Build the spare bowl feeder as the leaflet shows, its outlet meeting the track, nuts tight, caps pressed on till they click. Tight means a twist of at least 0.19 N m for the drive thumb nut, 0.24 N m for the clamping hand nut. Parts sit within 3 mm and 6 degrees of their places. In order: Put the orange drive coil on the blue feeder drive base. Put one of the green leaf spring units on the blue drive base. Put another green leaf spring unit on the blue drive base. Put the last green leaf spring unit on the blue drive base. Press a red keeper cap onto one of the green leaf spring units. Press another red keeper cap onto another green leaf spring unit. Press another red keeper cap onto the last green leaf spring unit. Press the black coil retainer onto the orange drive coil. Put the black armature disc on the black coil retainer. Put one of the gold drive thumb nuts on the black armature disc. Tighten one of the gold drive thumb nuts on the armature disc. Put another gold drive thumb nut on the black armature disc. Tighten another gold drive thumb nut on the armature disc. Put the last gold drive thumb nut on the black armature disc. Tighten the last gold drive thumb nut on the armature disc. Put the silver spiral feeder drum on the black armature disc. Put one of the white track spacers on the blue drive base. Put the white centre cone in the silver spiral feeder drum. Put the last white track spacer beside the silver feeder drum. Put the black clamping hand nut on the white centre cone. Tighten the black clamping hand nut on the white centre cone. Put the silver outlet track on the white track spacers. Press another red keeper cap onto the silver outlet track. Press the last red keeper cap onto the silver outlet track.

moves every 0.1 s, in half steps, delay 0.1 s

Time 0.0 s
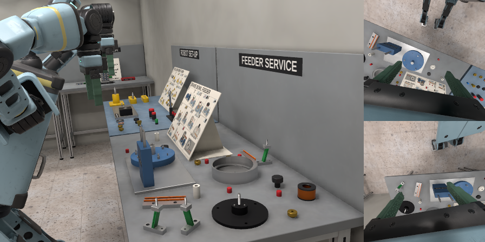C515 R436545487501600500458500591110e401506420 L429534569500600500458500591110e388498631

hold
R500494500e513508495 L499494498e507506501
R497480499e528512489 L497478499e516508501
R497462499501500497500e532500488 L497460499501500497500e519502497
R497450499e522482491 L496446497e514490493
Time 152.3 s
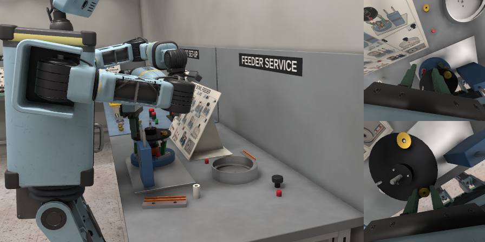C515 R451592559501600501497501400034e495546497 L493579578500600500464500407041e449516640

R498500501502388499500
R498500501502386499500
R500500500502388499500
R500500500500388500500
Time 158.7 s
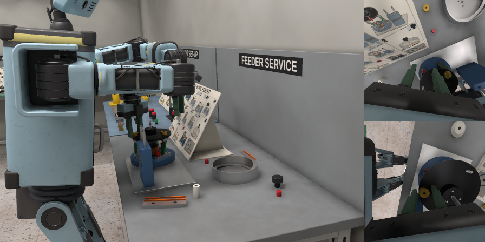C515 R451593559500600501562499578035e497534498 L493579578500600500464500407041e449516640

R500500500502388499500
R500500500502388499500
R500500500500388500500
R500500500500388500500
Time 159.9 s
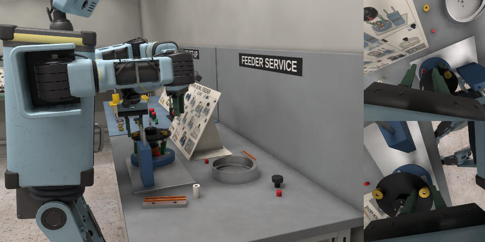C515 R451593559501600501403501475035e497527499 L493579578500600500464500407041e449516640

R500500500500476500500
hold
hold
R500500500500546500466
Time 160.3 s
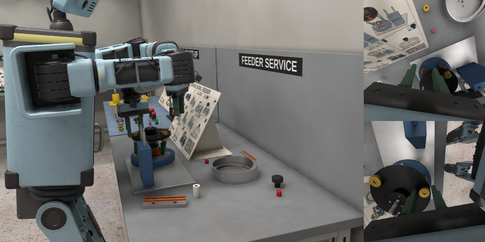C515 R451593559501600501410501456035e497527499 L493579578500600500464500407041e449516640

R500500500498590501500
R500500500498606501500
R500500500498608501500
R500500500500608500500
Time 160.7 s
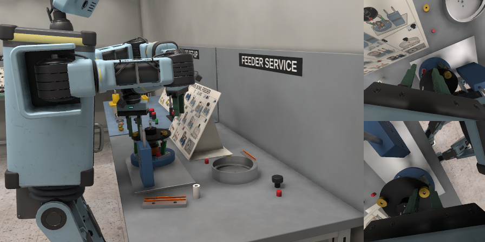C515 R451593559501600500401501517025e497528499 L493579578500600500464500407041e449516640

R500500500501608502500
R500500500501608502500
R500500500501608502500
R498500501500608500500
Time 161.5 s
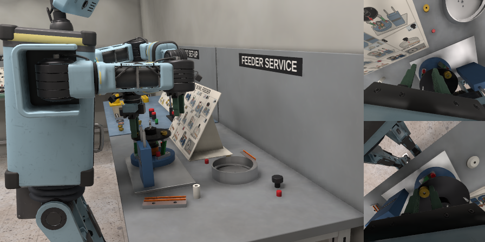C515 R451593559500600500520500598025e497532498 L493579578500600500464500407041e449516640

R501500502500610500500
R500500500500608500500
R500502500500608500500
R500500500499610503500
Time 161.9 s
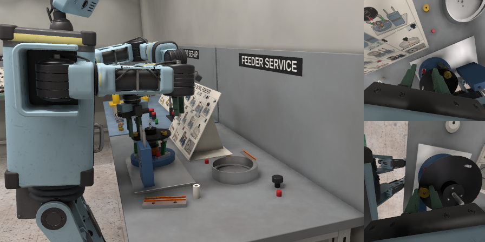C515 R451593559501600501584499554025e497535498 L493579578500600500464500407041e449516640

R501502502499608503500
R501502502498608501500
R501502502500606500500
R501502502500596500500
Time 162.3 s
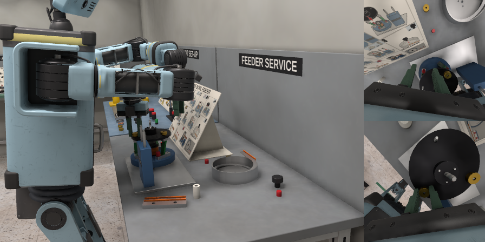C515 R451593559500600501597500477025e497538497 L493579578500600500464500407041e449516640

R501502502501584502500
R501500502501578502500
R500500500498572501500
R500500500498548501500
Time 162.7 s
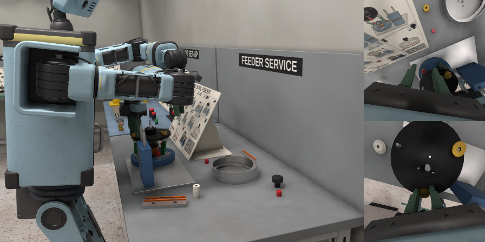C515 R451593559501600501567501425026e497541497 L493579578500600500464500407041e449516640

R500500500500524500500
R500502500500510500500
R500502500500508500500
R498502501500508500500
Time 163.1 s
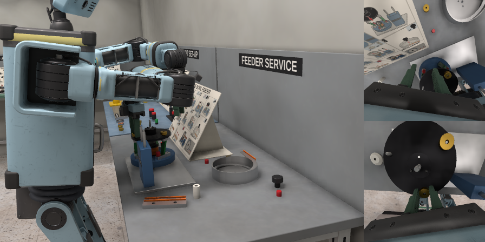C515 R451593559501600501553500415025e496542497 L493579578500600500464500407041e449516640

R498500501501510502500
R498500501501516502500
R500500500500520500500
R500500500500514500500
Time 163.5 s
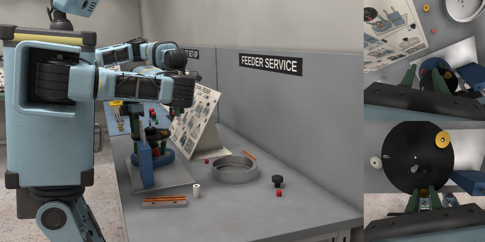C515 R451593559501600501545501411025e496542497 L493579578500600500464500407041e449516640

hold
hold
R500502500500502500512 L500502500500494500500
L501502497500486500500
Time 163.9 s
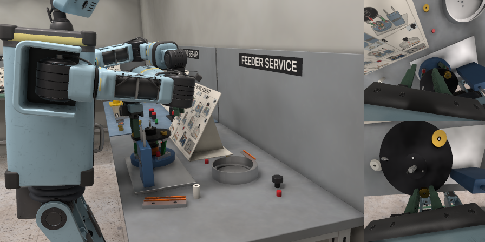C515 R451593559501600501542501409025e496543497 L493579578500600500465500406041e449516640

L502506495500470500500
L504508491500452500500
R500496500 L504512486500434500500e510498488
R502490499 L506512486500420500500e510496485
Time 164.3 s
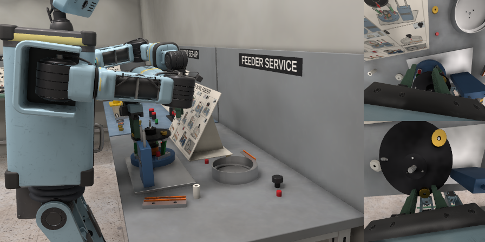C515 R451593559501600501541501409037e496543497 L494581576500600500492500400041e450517639

R502478499 L506512486500416500500e510500485
R503466496 L505516484500412500500e513504486
R512460489 L508516485500412500500e513504486
R527462479 L510514485500412500500e513504486
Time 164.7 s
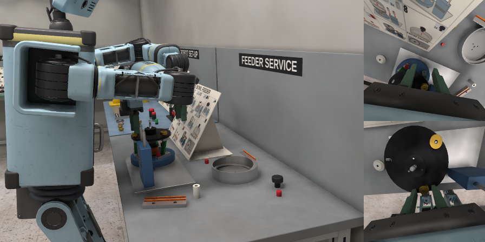C515 R452588559501600501541501409037e497540497 L495584573500600500553500415041e452516636

R547470464 L510512485500412500500e510504485
R562482451498498501486 L510516485500412500500e512506484
R576490442 L514514484500412500500e511504483
R582496436 L515516485500412500500e513506482
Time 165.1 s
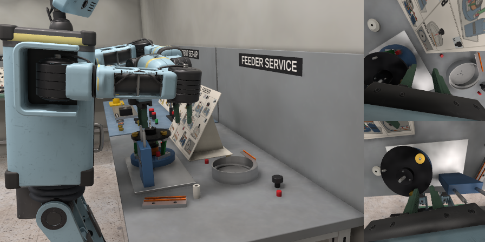C515 R463582550501600501542500409023e501537487 L497587570500600500593500464041e455517633

R582500436500498500500 L516514487500412500500e511506483
R576504439 L517516489500412500500e514508484
R561504452 L521512489500412500500e513506482
R543508466 L523514488500412500500e512508480
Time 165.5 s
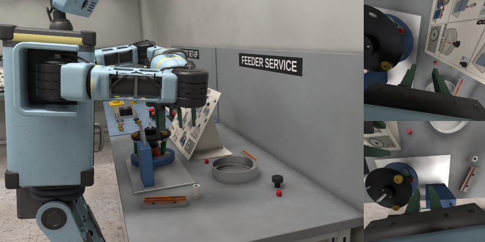C515 R480582537500600501542501409023e505536467 L501590567500600500596500529041e458519629

R524506481 L524512490500412500500e512506480
R511506492 L524516490500412500500e514508479
R504504498498498501500 L527516490500412500500e514510479
L530512489499412498500e513508477
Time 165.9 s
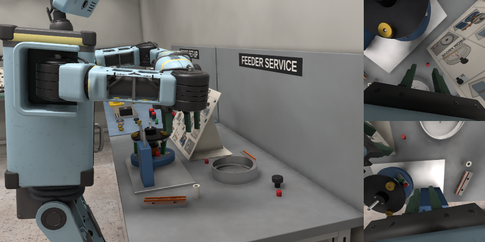C515 R484583534500600501543501410023e505536460 L506593565500600500558500581041e461521625

R500500500500500500500 L531514490500412500500e512510476
L531516490500412500500e513510473
L534520491500412500500e513512473
L536524492500412500500e514516470
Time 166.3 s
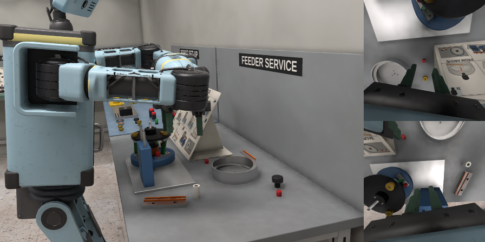C515 R484583534500600500543500410023e505536460 L513596563500600500496500600041e463522619

L536526492500414500500e513520468
L539528493501414497500e512520467
L539536493501412497500e513526464
L539542493500412500500e512530459
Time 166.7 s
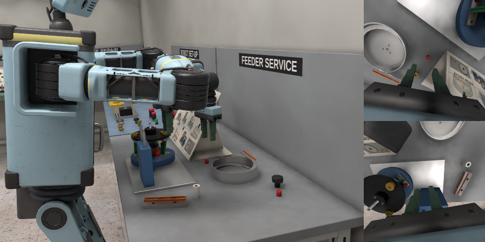C515 R484583534500600500543500410023e505536460 L521603562500600500437500577041e466526612

L539548493500416500500e511534456
L539548493499422498500e510534454
L530544493499438498500
L520536496500454500500
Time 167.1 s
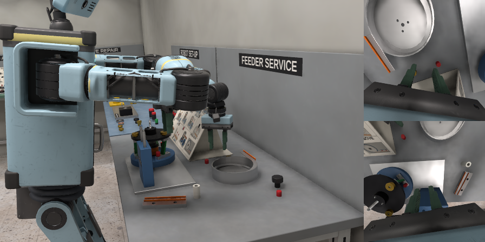C515 R484583534500600500543500410023e505536460 L529613560499600500404499527041e469534603

L512524498502472499500
L506514499501488497500
hold
L500502500500500500500
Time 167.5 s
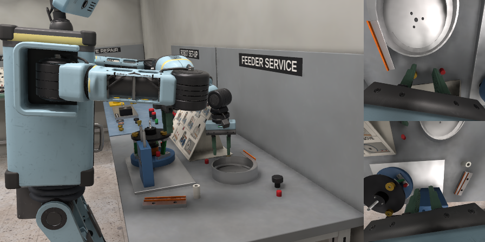C515 R484583534500600500543500410023e505536460 L532617560500600500400500510041e469538598

hold
L500500500
hold
hold
L504500507502500499500
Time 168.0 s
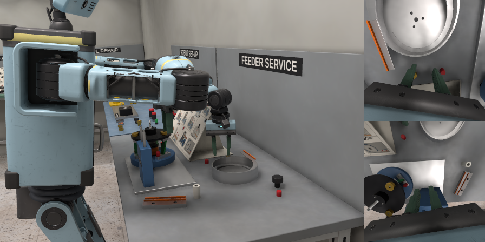C515 R484583534500600500543500410023e505536460 L532617560500600500400500510041e469538598

L509500513504500500500
L520502525511500499500
L529504534514500497500
L530504536514500497500
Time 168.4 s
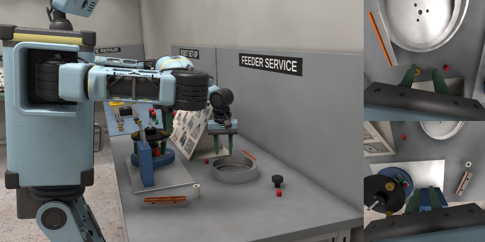C515 R484583534500600500543500410023e505536460 L535618564501600506400500510041e470538596

L526506532512500498500
L517506518509500500500
L506506508504500500500
L502504504
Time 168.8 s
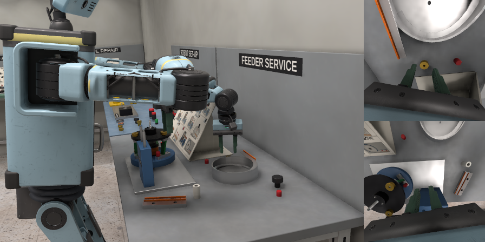C515 R484583534500600500543500410023e505536460 L539619569501599513400500510041e470541589

hold
hold
hold
L500506500
L500514500
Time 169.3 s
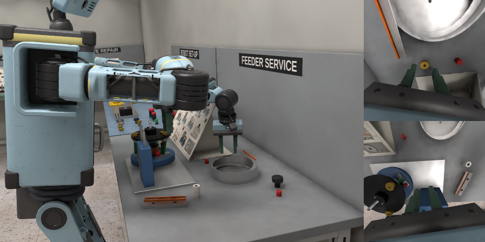C515 R484583534500600500543500410023e505536460 L539619570501599513400500510041e470541588

L500524500
L502530499
L502526499
L500514500
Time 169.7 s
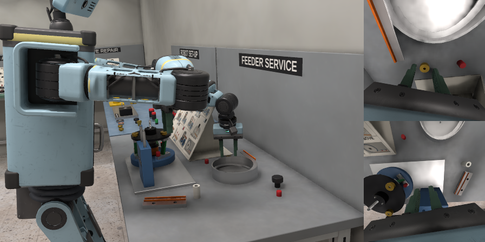C515 R484583534500600500543500410023e505536460 L539624570501599513400500510041e469545585

L500504500
hold
hold
L500500500502500499460
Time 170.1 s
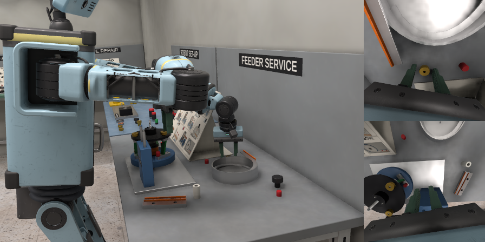C515 R484583534500600500543500410023e505536460 L539626570501599513400500510041e469546584

hold
hold
hold
hold
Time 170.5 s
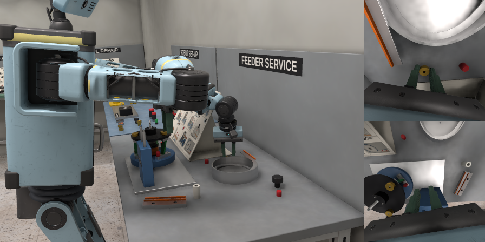C515 R484583534500600500543500410023e505536460 L539626570502599514400500510025e469546584

hold
L500494500
L496490497
L489486488
L481486476
L472490465e504478520
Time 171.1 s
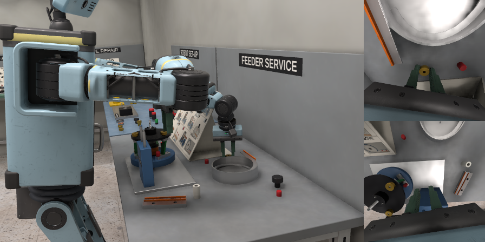C515 R484583534500600500543500410023e505536460 L538624569502599514400500510025e469544587

L466500461e503482514
L471510468
L483514480
L492514489498500501500
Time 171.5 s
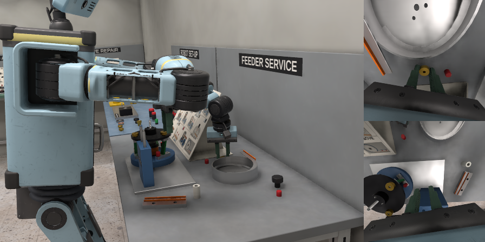C515 R484583534500600500543500410023e505536460 L533623561502599514400500510025e470541590

L498508496
hold
hold
L500500500
